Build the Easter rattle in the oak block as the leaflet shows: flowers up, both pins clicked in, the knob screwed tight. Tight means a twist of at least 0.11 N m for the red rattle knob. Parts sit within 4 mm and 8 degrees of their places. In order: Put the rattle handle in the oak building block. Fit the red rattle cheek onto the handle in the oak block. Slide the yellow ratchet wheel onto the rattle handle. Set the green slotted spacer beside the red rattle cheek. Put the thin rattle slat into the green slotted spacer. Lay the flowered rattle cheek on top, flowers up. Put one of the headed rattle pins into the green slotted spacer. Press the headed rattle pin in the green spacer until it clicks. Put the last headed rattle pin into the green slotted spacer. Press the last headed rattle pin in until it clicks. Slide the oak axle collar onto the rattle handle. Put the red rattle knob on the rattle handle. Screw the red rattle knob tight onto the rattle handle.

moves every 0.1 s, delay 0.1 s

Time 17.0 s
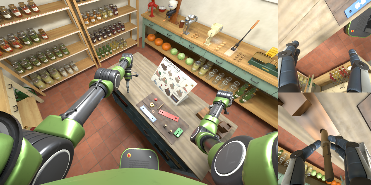C557 R659708343498600500400498500016t500484644i512517646m488517646e586647277 L480690396500600500495500400126t500575645i512426647m488426647e465600335

hold
R499499499
hold
hold
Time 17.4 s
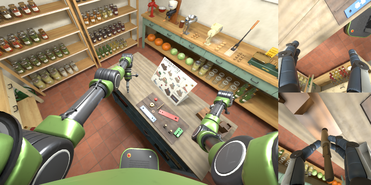C557 R660708344498600500400498500016t500484644i512517646m488517646e587647278 L480690397500600500495500400126t500575645i512426647m488426647e465601335

hold
hold
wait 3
R498498499
hold
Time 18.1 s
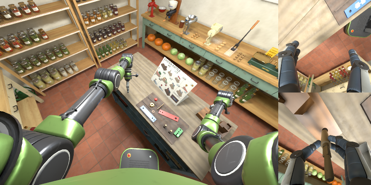C557 R660708344498600500400498500016t500484644i512517646m488517646e587647278 L480690397500600500495500400126t500575645i512426647m488426647e465600335

hold
R499498499
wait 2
R499502498500500501500
R499505497
R499508496500500502500
R499508496
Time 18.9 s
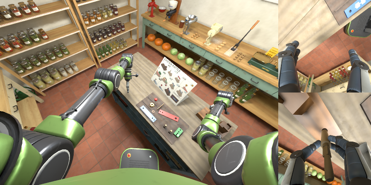C557 R660710344497600500400497500016t500484644i512517646m488517646e587646278 L480690397500600500495500400126t500575645i512426647m488426647e465600335

hold
R499502498
hold
hold
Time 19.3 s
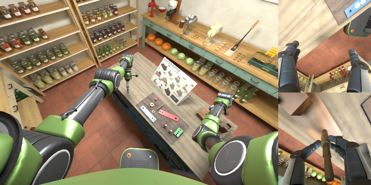C557 R660712343496600500400496500016t500484644i512517646m488517646e588646278 L480690397500600500495500400126t500575645i512426647m488426647e465600335

hold
hold
Rt500515494i500485494m500485493
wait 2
R499499499
R499500499501500500500
